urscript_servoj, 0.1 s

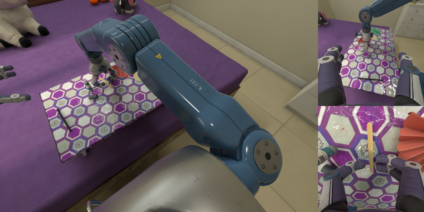R joints 115 -12 52 5 -62 86, 680 -113 191, 0 0 -100, 22 -98 0, 21, tips 0 -20 130, 12 18 131, -12 18 130. L joints 143 20 87 56 -72 -30, 607 141 417, 14 -91 -38, -99 -16 1, 126, tips 0 75 145, 12 -74 147, -12 -74 147. Torso joints 504. Camera 131 -41 733, 43 -32 -84, -58 -81 1
servoj([2.0124, -0.2079, 0.9007, 0.0932, -1.0855, 1.4979]) # right
rq_move(212) # right
set_thumb([0.000, -0.020, 0.130]) # right
set_index([0.012, 0.018, 0.131]) # right
set_middle([-0.012, 0.018, 0.130]) # right
servoj([2.4977, 0.3575, 1.5149, 0.9704, -1.2490, -0.5296]) # left
rq_move(0) # left
set_thumb([0.000, 0.075, 0.145]) # left
set_index([0.012, -0.074, 0.147]) # left
set_middle([-0.012, -0.074, 0.147]) # left
set_torso([0.504])

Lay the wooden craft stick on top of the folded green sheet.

servoj([2.0016, -0.2074, 0.8989, 0.0913, -1.0772, 1.4993]) # right
set_index([0.012, 0.018, 0.130]) # right
